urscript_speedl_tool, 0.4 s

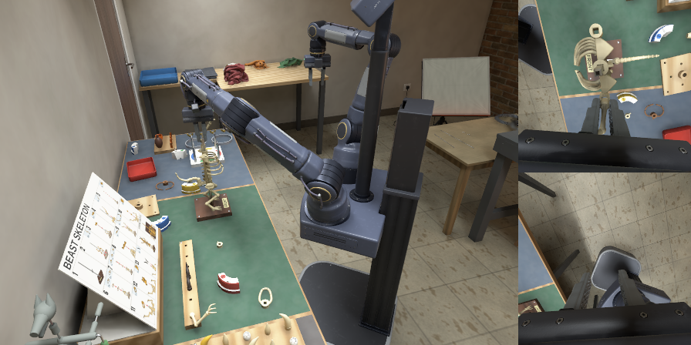R 238 455 1540, 0 100 1, 100 0 1, 40. L -245 551 1202, 2 100 -6, -100 2 -4, 13. Base. Camera 849, -2 51 86, 100 5 0

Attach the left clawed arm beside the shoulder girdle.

speedl(in_tool([0.000, 0.000, 0.000, 0.00, 0.00, 0.00]), a=5) # right
rq_move(161) # right
speedl(in_tool([0.002, 0.000, 0.024, -0.02, -0.11, 0.00]), a=5) # left
rq_move(255) # left
set_base([0.000, 0.000, 0.000])
